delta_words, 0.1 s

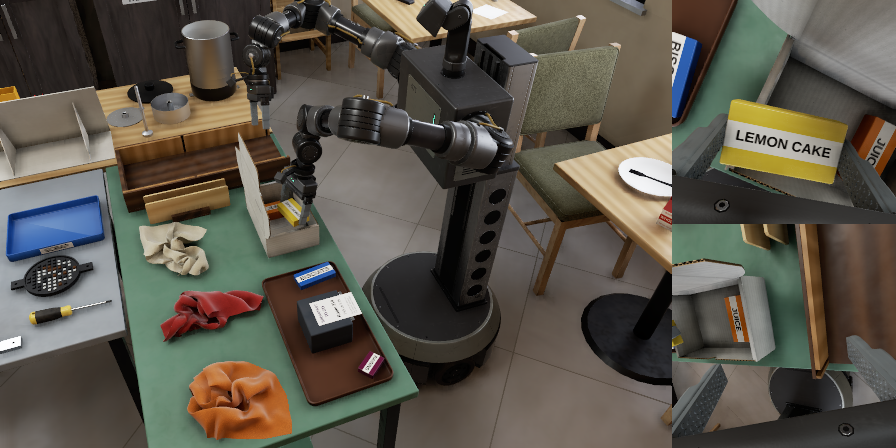R -241 984 1584, 2 90 -43, -41 40 82, 110. L -122 1076 1261, -22 96 -15, -57 0 83, 94. Base. Camera 1202, 0 67 75, 100 0 0

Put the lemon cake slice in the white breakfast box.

R right 0 L left 11 away 32 cw 9 close 6 B500500500
